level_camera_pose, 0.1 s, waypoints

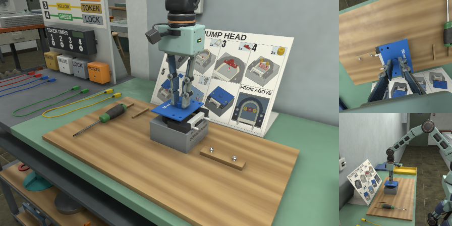R 29 256 589, 1 100 1, -82 0 58, 20. Base. Camera 1191, 0 45 89, 100 0 0
R507564397501600501418500558020 B500500500

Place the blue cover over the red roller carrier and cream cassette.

R507565397500600501418500557010
